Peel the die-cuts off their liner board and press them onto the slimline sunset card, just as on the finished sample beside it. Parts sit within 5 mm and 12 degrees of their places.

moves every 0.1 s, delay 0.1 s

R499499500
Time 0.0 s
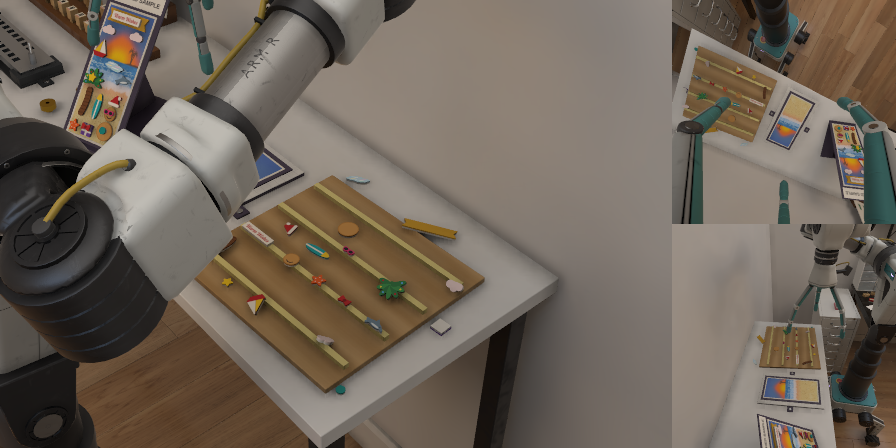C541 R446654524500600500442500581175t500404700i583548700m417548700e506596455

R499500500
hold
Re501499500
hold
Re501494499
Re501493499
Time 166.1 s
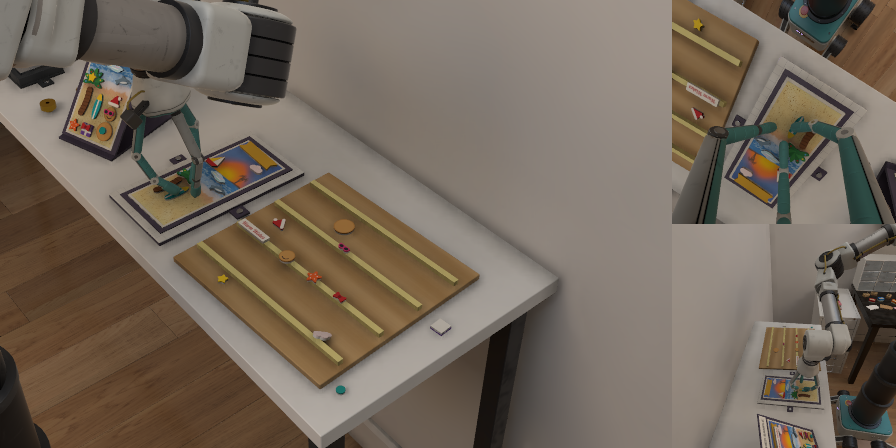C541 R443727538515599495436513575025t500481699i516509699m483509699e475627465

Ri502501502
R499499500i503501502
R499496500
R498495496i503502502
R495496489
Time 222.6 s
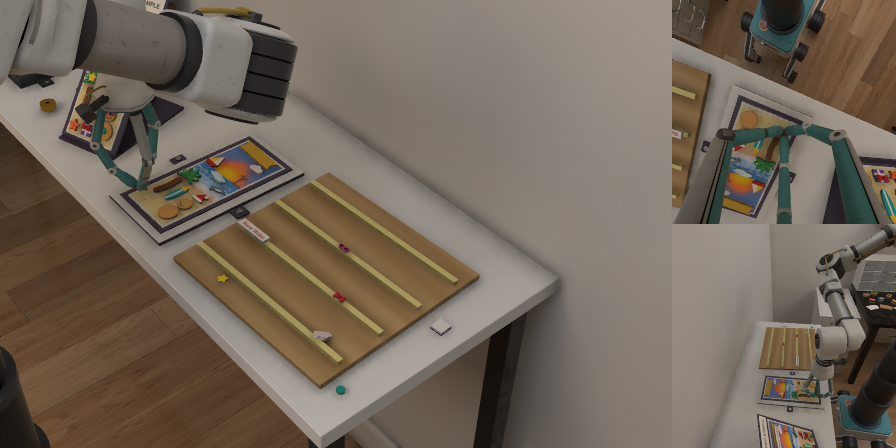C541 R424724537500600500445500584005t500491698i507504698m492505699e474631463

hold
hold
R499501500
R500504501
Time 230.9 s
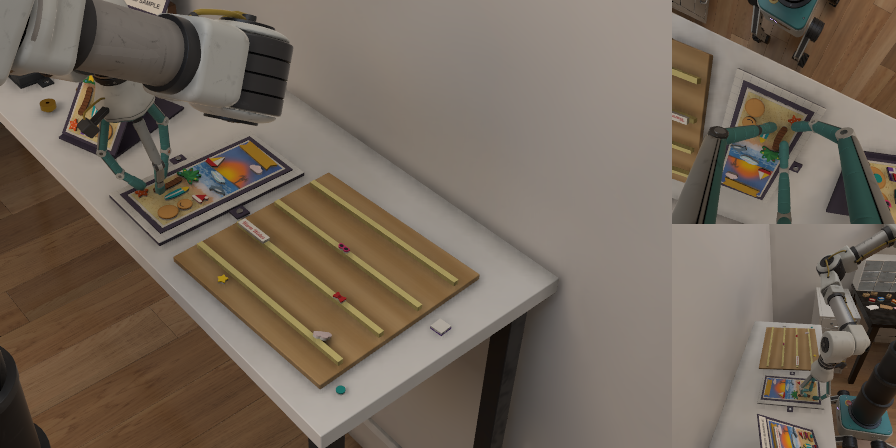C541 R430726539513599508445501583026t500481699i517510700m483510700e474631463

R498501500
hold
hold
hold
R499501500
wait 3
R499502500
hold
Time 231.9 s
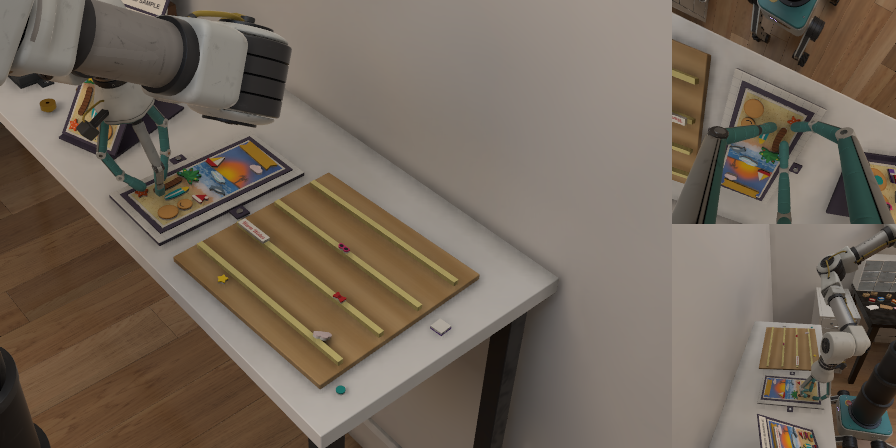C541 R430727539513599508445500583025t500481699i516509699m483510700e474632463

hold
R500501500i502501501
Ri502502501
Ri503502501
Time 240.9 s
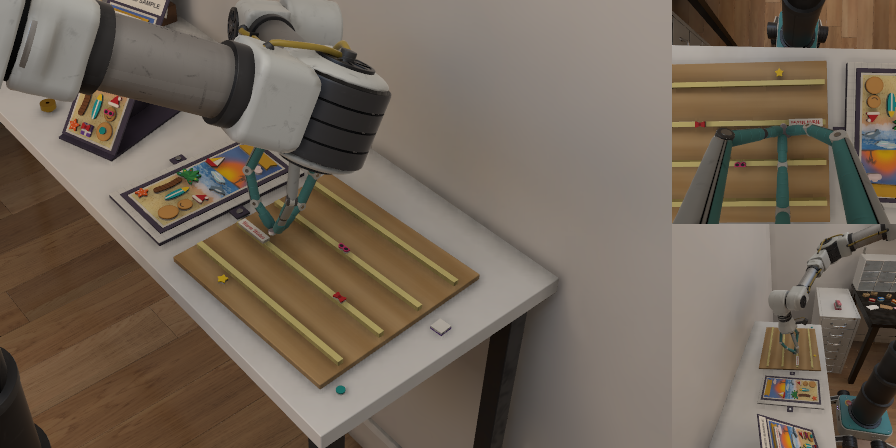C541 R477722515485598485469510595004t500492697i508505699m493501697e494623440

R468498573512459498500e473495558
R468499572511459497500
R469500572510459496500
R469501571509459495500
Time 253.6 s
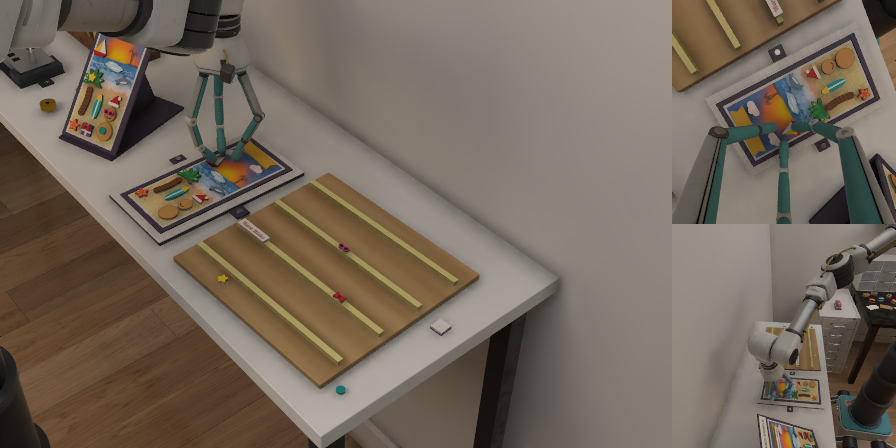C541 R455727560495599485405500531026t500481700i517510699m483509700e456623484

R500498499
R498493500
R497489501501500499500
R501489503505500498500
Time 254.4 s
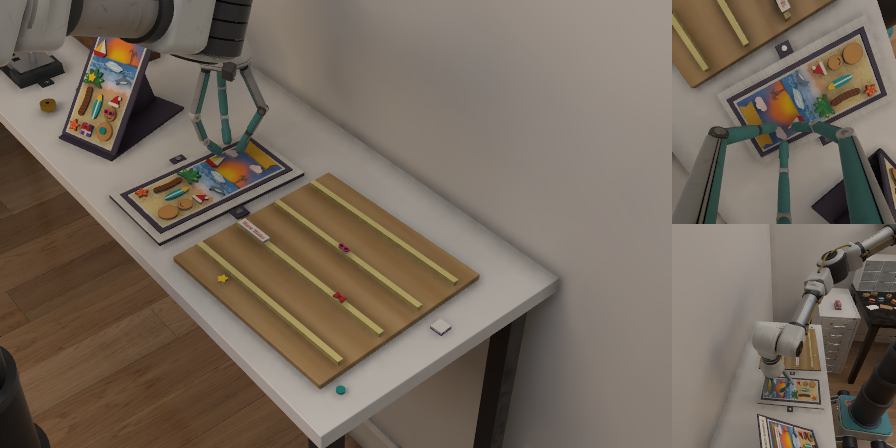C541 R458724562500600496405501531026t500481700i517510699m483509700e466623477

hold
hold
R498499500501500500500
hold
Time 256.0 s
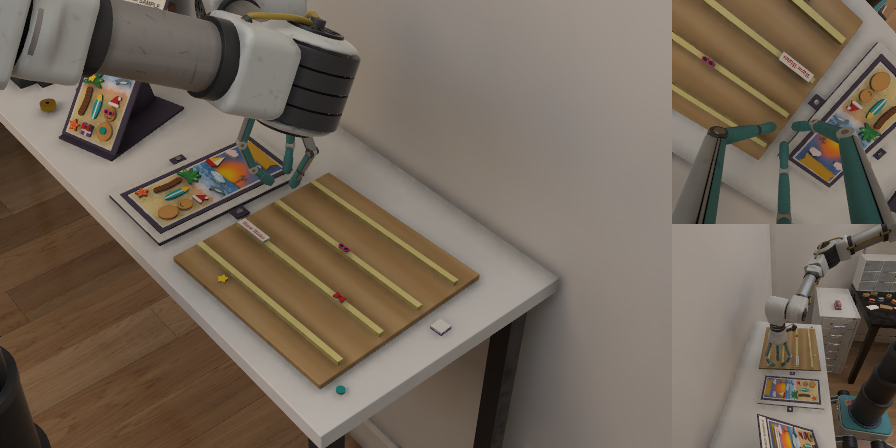C541 R484721531500600500432500573028t500480700i518510700m482510700e492624443

R548499438499529500500e522496439
R548499438500529500500e519494440
R548499438500529500500
R548499438500529500500
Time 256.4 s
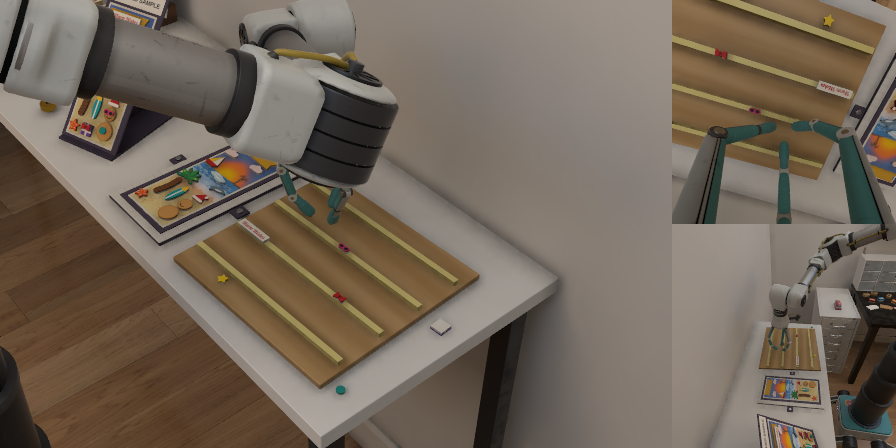C541 R500721511500600500459500591028t500480700i518510700m482510700e499622423

R549499438499529500500
R549498438499529500500
R549499438499529500500
R548500438499529500500
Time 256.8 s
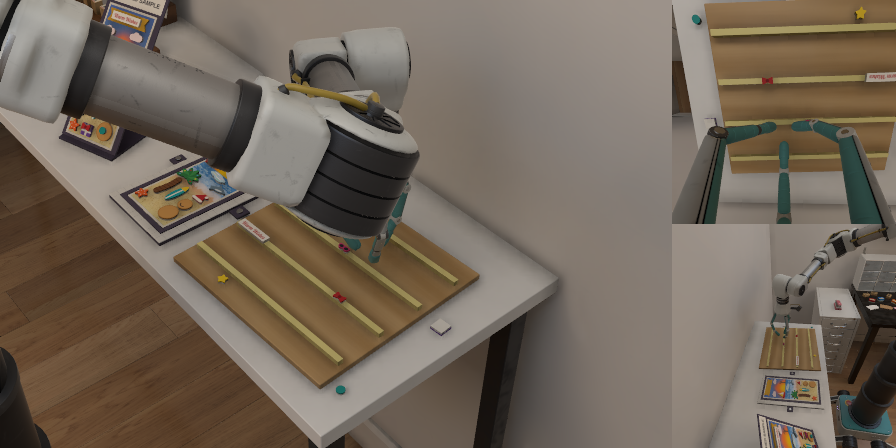C541 R516721491500600500490500599028t500480700i518510700m482510700e501621405

R547501439499529500500e501490457
R544504442499527500500e499491462
R536506453500522499500e499493472
R526507466500516499500
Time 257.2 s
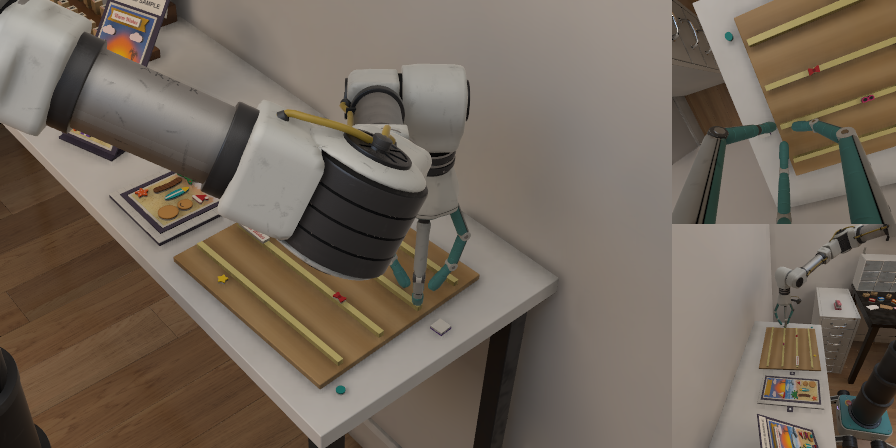C541 R531723473499600499520501598028t500480700i518510700m482510700e501618392

R514505481500509499500
hold
hold
hold
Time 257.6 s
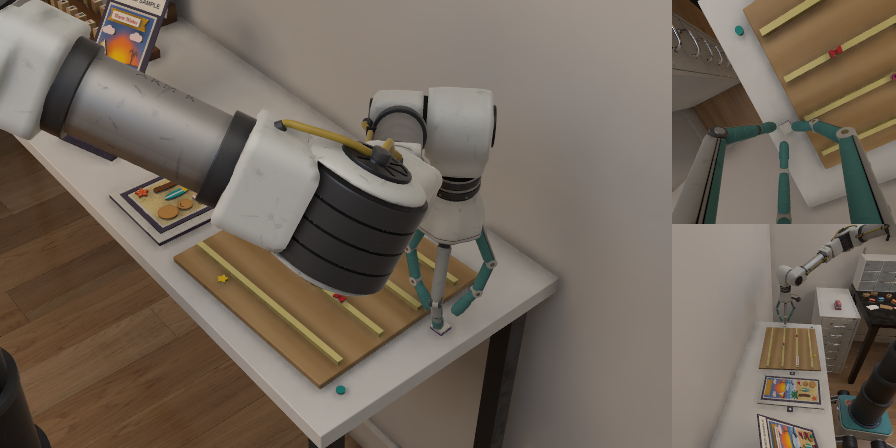C541 R535724468500600499528501596028t500480700i518510700m482510700e501618390

hold
R500508501501500499500
R501517502
R500520502501500499500
R500516501
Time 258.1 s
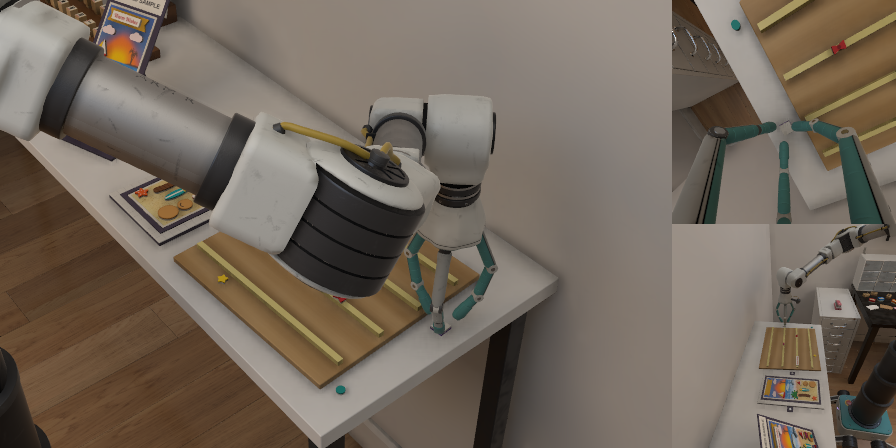C541 R535728468501600500528500596028t500480700i518510700m482510700e500620391

R499509501501499499500
hold
R499501500
hold
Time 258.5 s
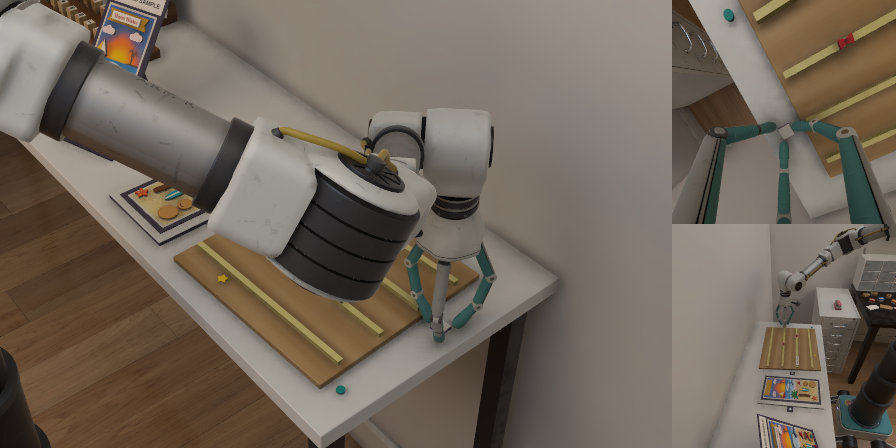C541 R535731469501600501527499596028t500480700i518510700m482510700e499621391

hold
Rt500503500i497499500m503498500
Rt500506500i495498500m505497500
Rm505497500
Rt500501500i499500500m501499500
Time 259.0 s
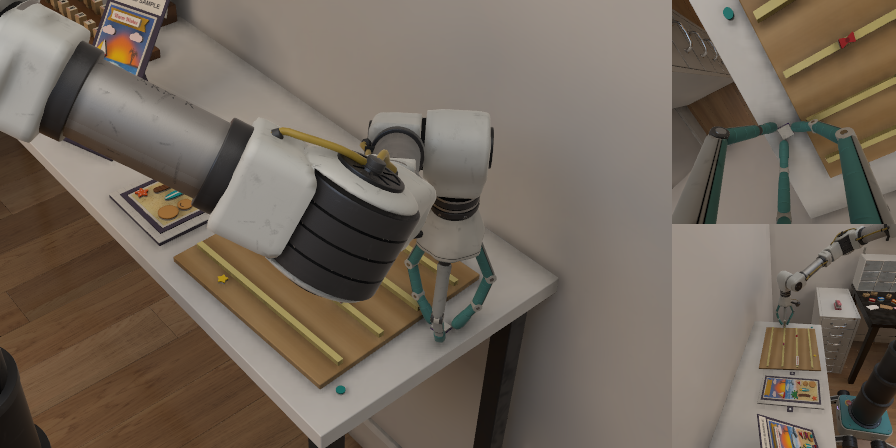C541 R536731469501600501527499596022t500483700i515509700m485509700e499621391

Rt500502499i498499499m503498498
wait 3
R498498500m501499500
R498497500
R498494500
R499491500
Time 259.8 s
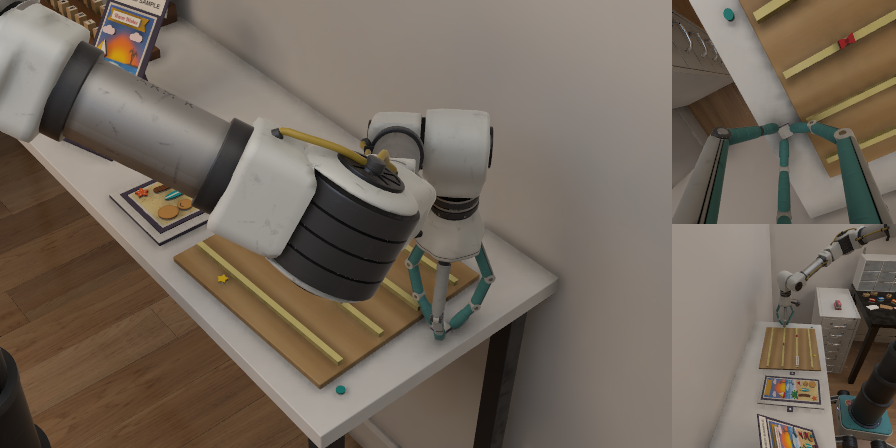C541 R535730469501600501527499596020t500484699i514508699m486509700e499621391

R499489500
R499488500
R497488500501500501500
R496489499503500503500
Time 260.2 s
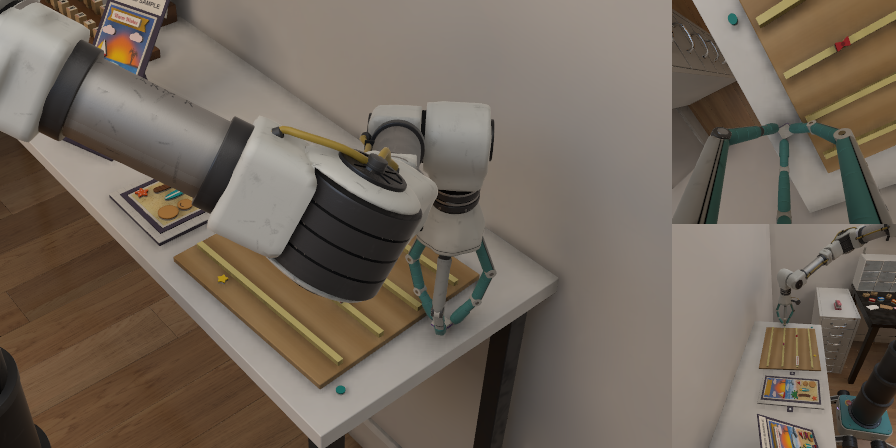C541 R535727469501600501527499596019t500484699i513508699m486509700e500619390

R493492497507501506500
R490494494510501508500
R487496492513501510500
R485498492514500511500
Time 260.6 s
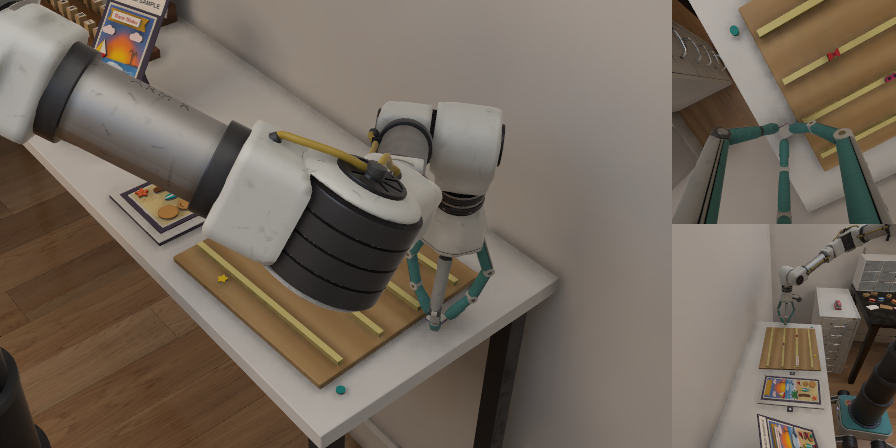C541 R532726468494599510528492596019t500484699i513508699m486509700e499618384

R485499492515500512500
R486501492515500512500
R486502492515501512500
R487501493514501511500
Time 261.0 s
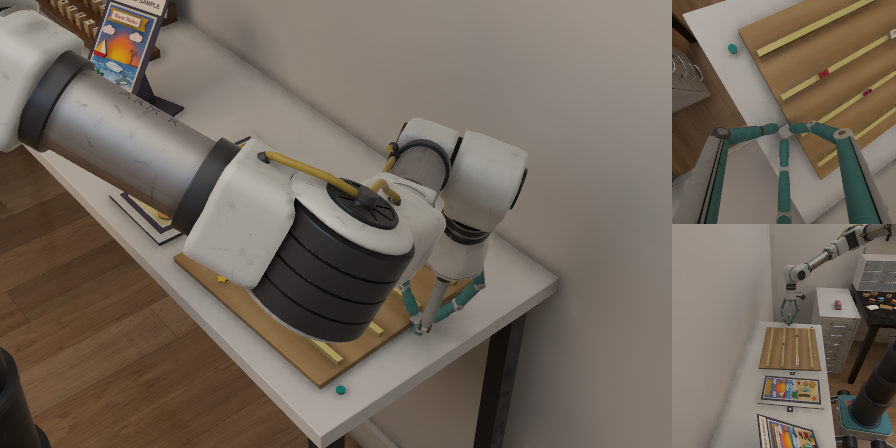C541 R527726466481595526530480593019t500484699i513508699m486509700e497617376

R488501494512500509500
R492500497509500507500
hold
R497499500
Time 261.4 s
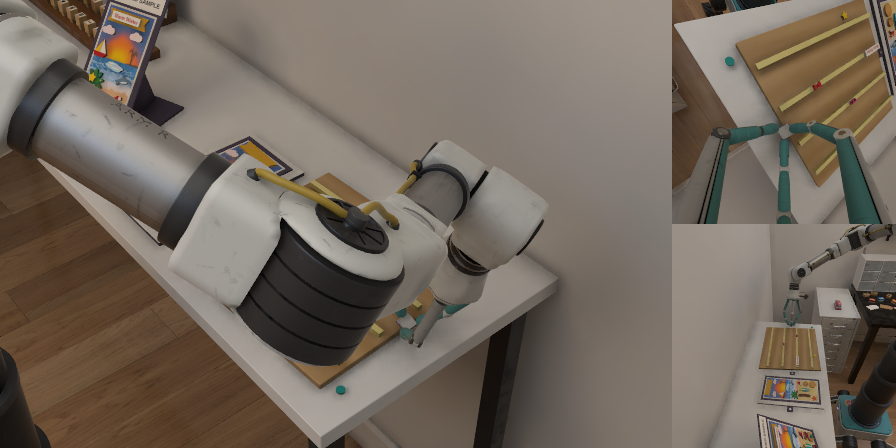C541 R524726465473589536532473591019t500484699i513508699m486509700e495618373

hold
hold
hold
R499501501
R499503502
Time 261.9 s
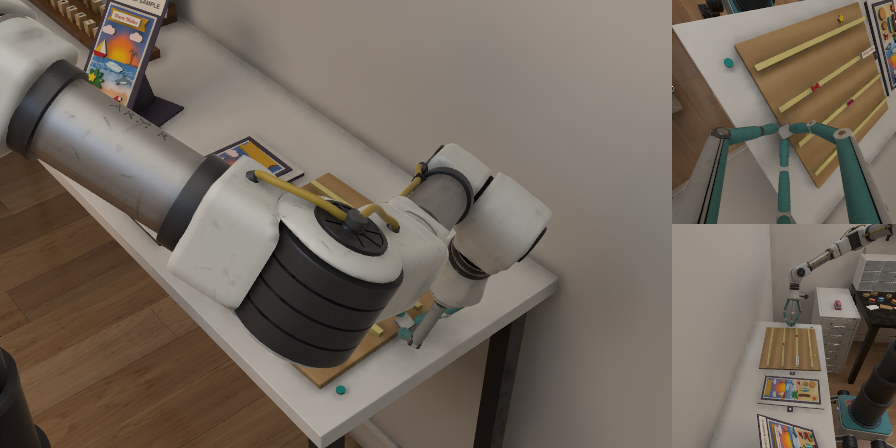C541 R524726465472589537533473590019t500484699i513508699m486509700e495618373

R499505502
R499504502
R499503501
hold
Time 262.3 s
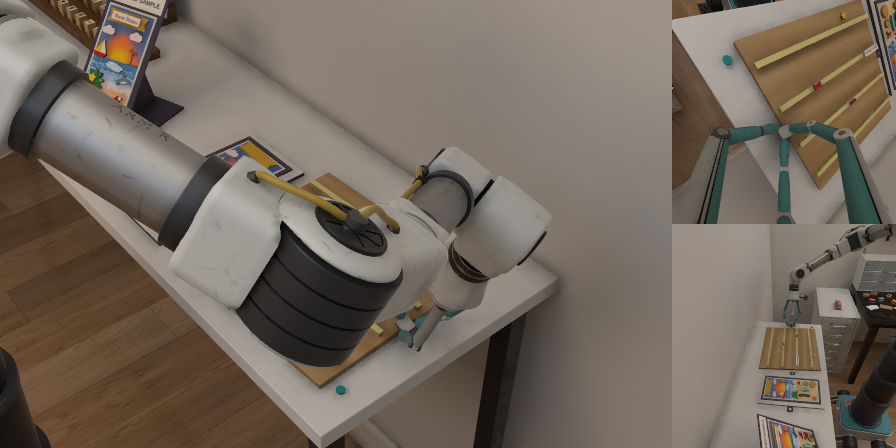C541 R524728466472589537533473590019t500484699i513508699m486509700e495619374

hold
Rt500501500
Rt500501500m501500500
Rt500499500i501500500m499500500
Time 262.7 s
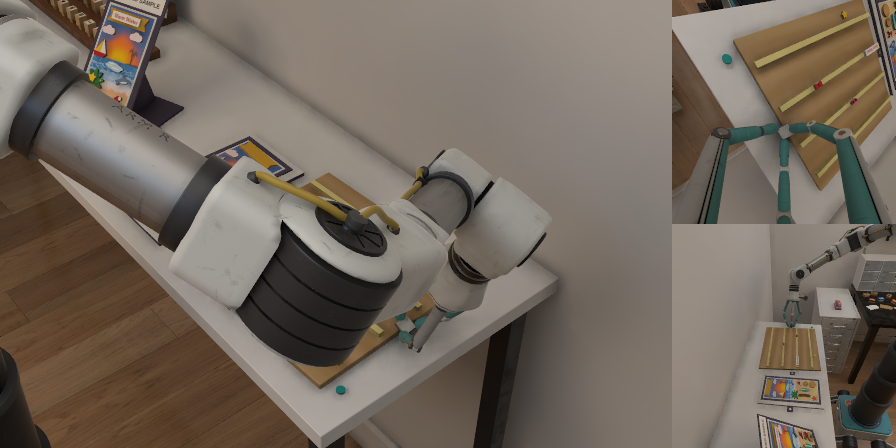C541 R524728466472589537533473590019t500484700i513508699m486509700e495619374

Rt500498500i501501500m498501500
Rt500497500i502501500
Rt500497500i503502500m497502500
Rt500494500i505503500m496502500
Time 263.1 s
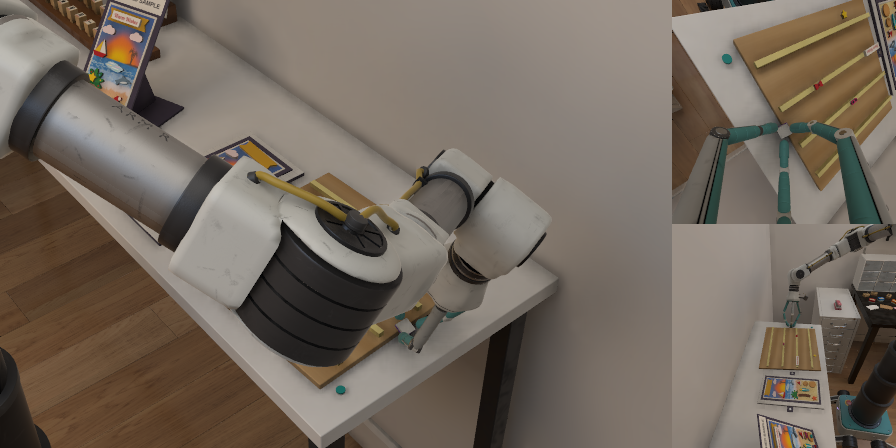C541 R524728466472589537533473590024t500482700i515509699m484510700e495619374

Rt500494500
Rt500495500
hold
Rt500496500i503501501m497502500
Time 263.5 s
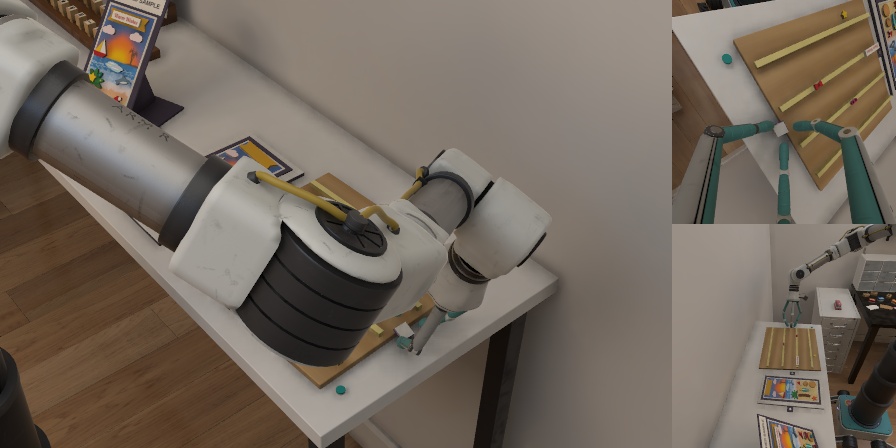C541 R524728466472589537533473590034t500475700i519512699m481511700e495619374

Rt500494500i504502501m496502500
hold
Rm498501500
R498499501499500499500
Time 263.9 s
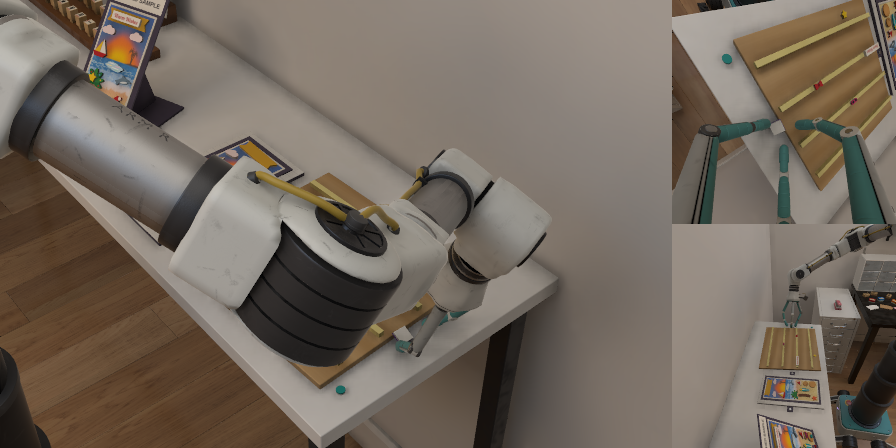C541 R524728466472589537533473590043t500469700i523513700m477513700e495619374

R498498501497500498500t500501500
R497497502494500495500e504495503
R497495502487500490500t500502500
R496493504481500486500
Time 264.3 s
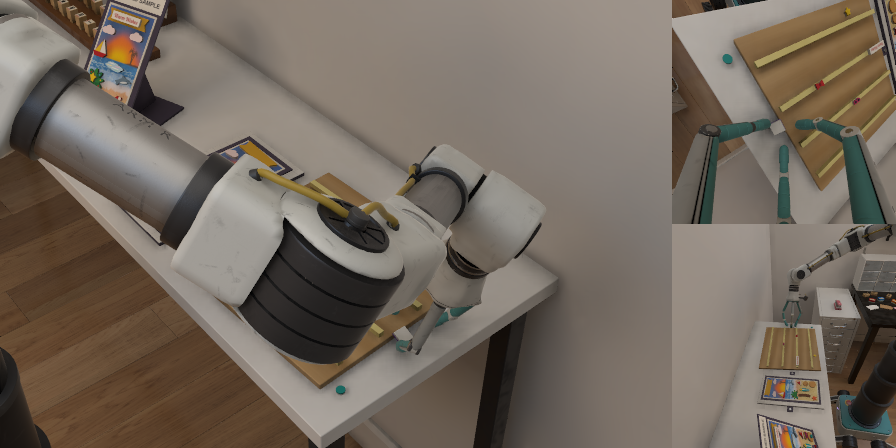C541 R524728466476592531531477592043t500470700i523513700m476514700e496618375

R495492505477500482500t500502500
R495492506476500481500
R497493505480500484500
R498494504485500488500
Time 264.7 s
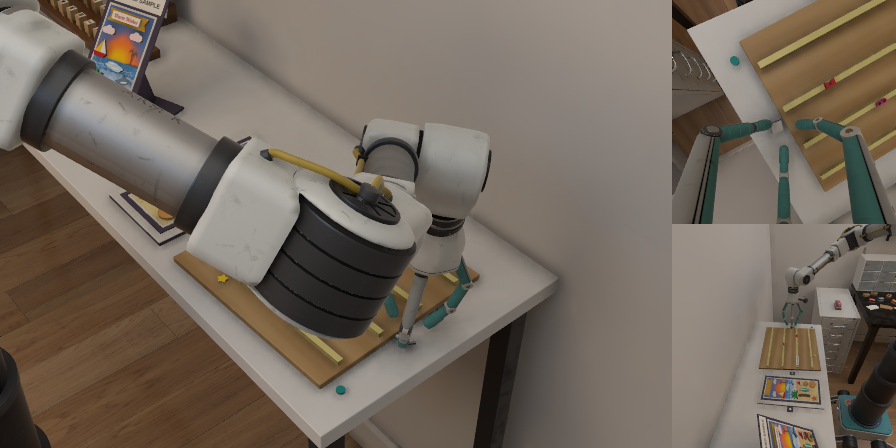C541 R524727466494600507528495596042t500472700i523513700m476514700e498618381

R499496502491500493500t500501500
hold
hold
hold
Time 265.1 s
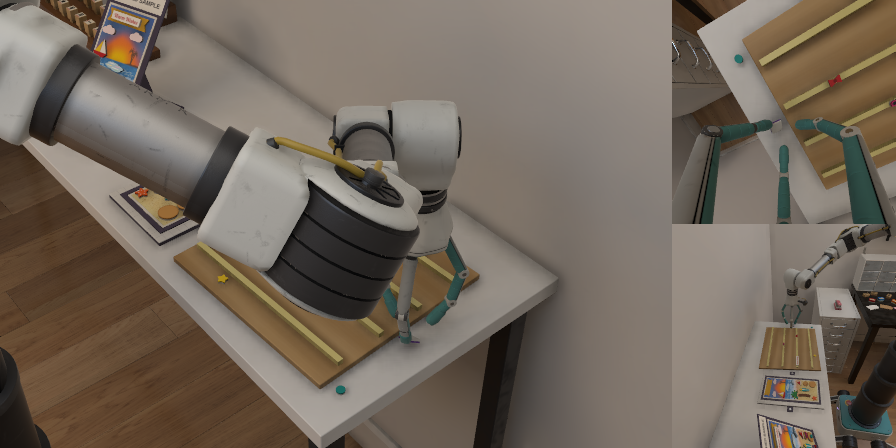C541 R525726466500600500528500596041t500473700i523513700m476514700e499619385

Rt500500499
hold
hold
hold
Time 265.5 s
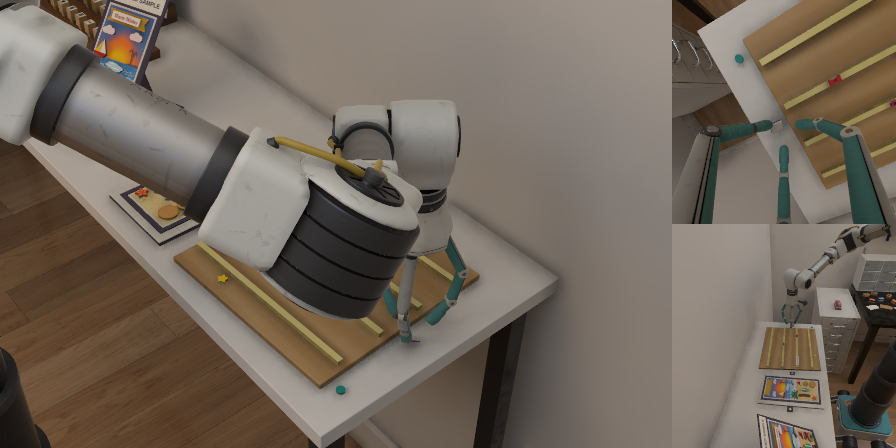C541 R525726466500600500528500596041t500473699i523513700m476514700e499619385

hold
R498498501t500499501
hold
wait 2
R499497500
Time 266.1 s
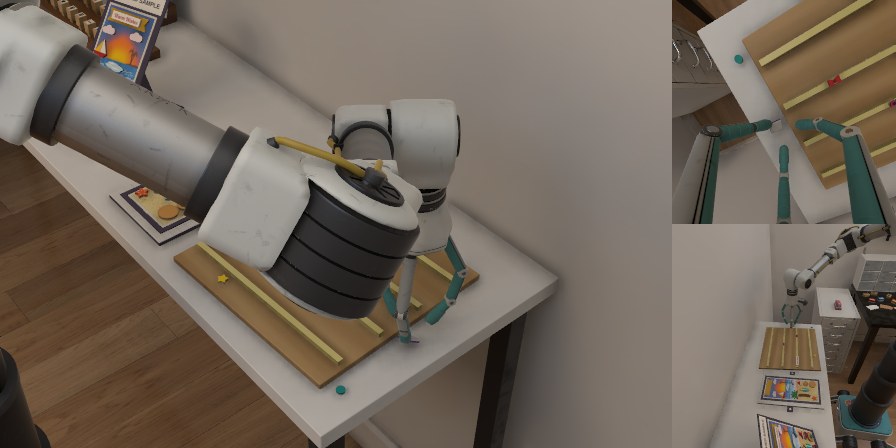C541 R524726466500600500528500596042t500472700i523513700m476514700e499619385

R499495500
R499492500
R498489500
R498486502500498499500
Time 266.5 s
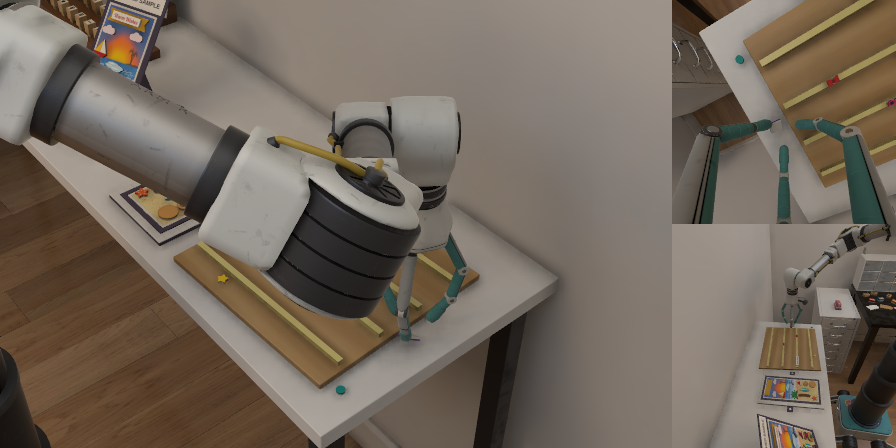C541 R524724466500600500528500596042t500472700i523513700m476514700e499618384

R499485505499495498500t500501500
R499486511496490497500
R498488517494484495500i497498500m503498500
R497491522490478493500t500501499i497498499m502499499
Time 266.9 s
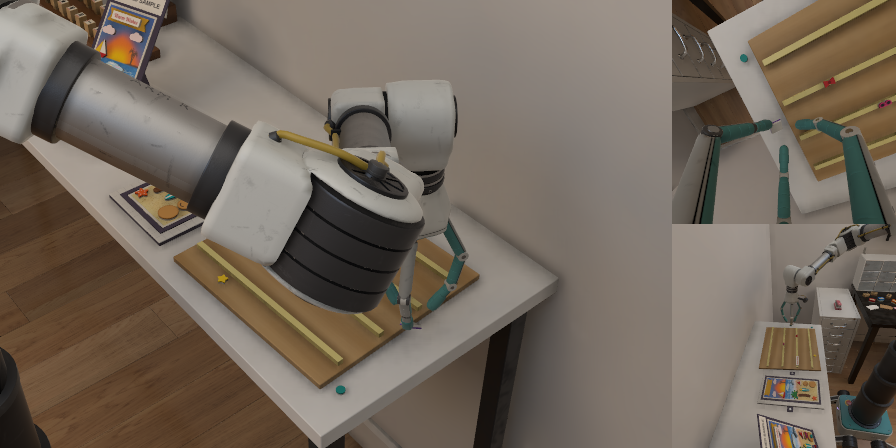C541 R525720468503600497519502598041t500473700i523513700m477513700e500617387

R496494525486473492500e508500543
R497496527482470491500t500502499i498499499m502499499
R497498529480469490500t500502500
R498500529477470490500
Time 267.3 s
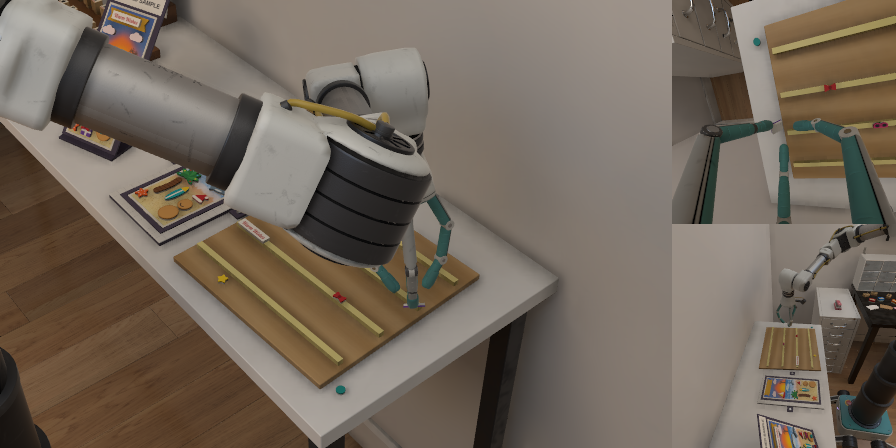C541 R525719475515597483489519598035t500475699i519511699m479512699e502618402

R498503529475470491500
R498507529473471492500
R498509529471472492500
R498509526472475493500
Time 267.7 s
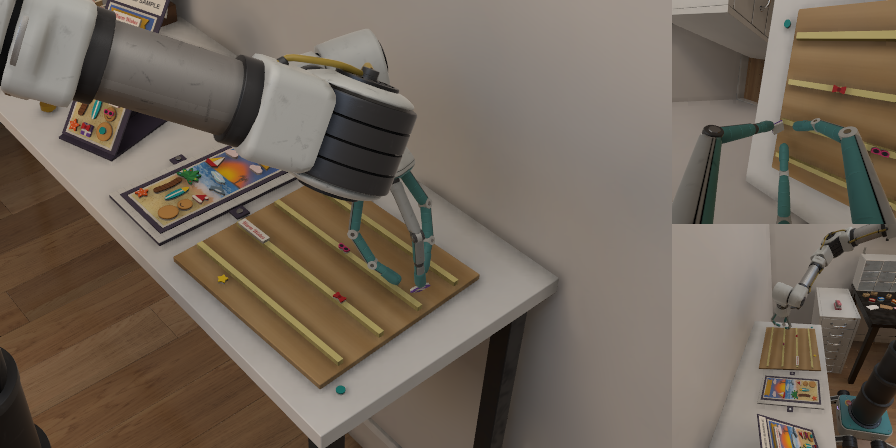C541 R526721483532588464463547580034t500476699i519511699m480512699e500620426

R499508522474479494500
R500506516480485496500
R500504510486490497500
R499502505
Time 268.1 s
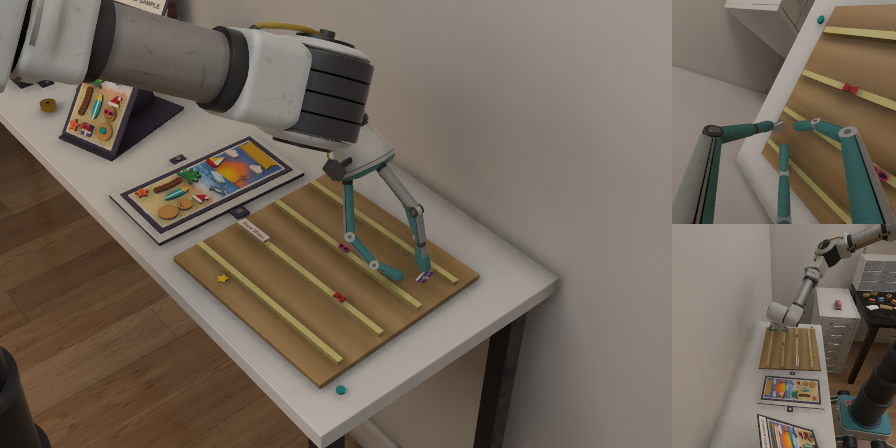C541 R527723488545575451452566557034t500476699i519511699m480512699e492624443

hold
R498500501499499500500
R499499500
hold
hold
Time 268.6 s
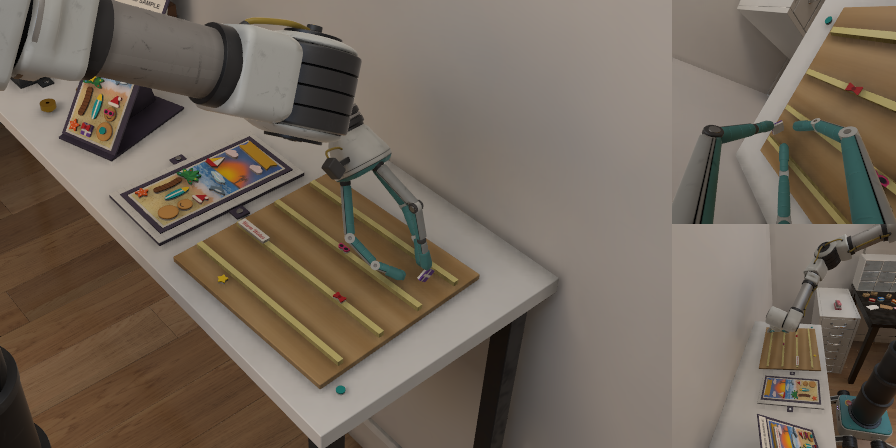C541 R527723489546573450451568554034t500476699i519511699m480512699e491624445

R502502499502500502500
R504504499504500504500
R505505497506500505500
R504504496507500505500e510494484
R502502497506500505500
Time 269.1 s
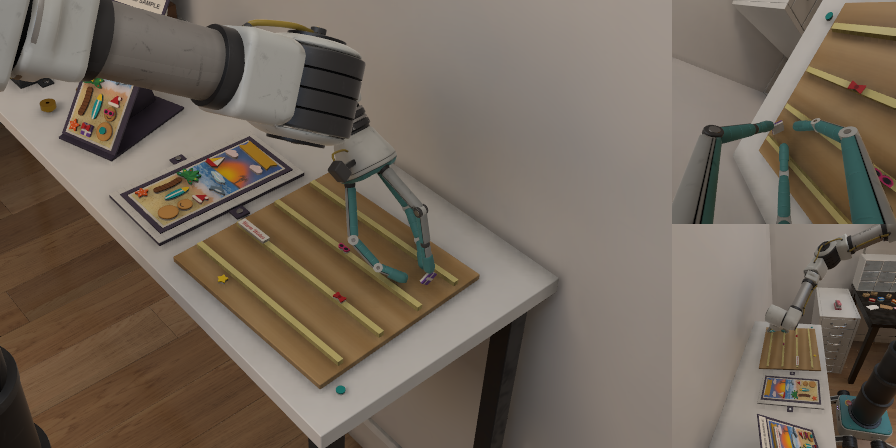C541 R528725489543577453448564557034t500476699i519511699m480512699e493624442

hold
R498500501502500502500
R496499503
R495499505
